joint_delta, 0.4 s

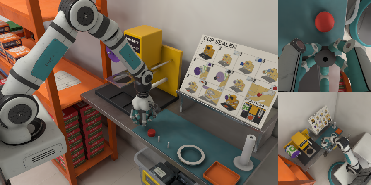R joints -1 39 106 0 34 -130, 578 13 856, 0 0 -100, -66 75 0, 35, tips 0 -25 146, 25 -8 146, 16 21 146, -15 21 146, -23 -8 146. Torso joints 704. Base. Camera 6 -747 1619, 50 68 -53, 81 -59 0

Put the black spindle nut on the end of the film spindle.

R499457543513458492485t500519490i473507485m482477484r517478485l525509485 B500500500
